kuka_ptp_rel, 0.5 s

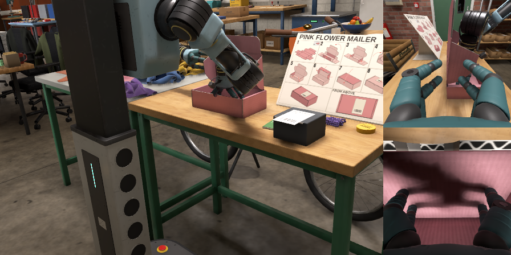R joints 43 8 -61 84 35 -96 -33, 465 6 831, 12 1 -99, -3 100 1, 112, tips 18 -75 125, 19 74 126, -19 70 128, -19 -70 128. L joints 39 45 -42 69 137 -77 -4, 522 165 981, 2 -98 -17, -100 -2 -2, 37, tips 18 37 131, 19 -17 131, -19 -17 131, -19 31 131. Torso joints 722. Base. Camera -612 -980 1282, 62 70 -35, 73 -68 -7

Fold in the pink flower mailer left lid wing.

R: PTP_REL {A1 0.12, A2 -0.06, A3 0.06, A4 0.09, A5 0.07, A6 -0.21, A7 0.04}
R: GRIP(97.0)
R: SET_thumb({thumb_x -0.3, thumb_y 13.8, thumb_z 5.4})
R: SET_index({index_x 0.0, index_y -21.6, index_z 6.6})
R: SET_middle({middle_x 0.0, middle_y -21.0, middle_z 6.5})
R: SET_ring({ring_x 0.0, ring_y 21.9, ring_z 6.5})
L: PTP_REL {A1 0.14, A2 -0.12, A3 -0.04, A4 -0.44, A5 -0.05, A6 -0.43, A7 -0.07}
L: GRIP(48.3)
L: SET_thumb({thumb_x 0.0, thumb_y -1.6, thumb_z 0.0})
L: SET_index({index_x 0.0, index_y -4.5, index_z 0.0})
L: SET_middle({middle_x 0.0, middle_y -4.1, middle_z 0.0})
L: SET_ring({ring_x 0.0, ring_y 4.3, ring_z 0.0})
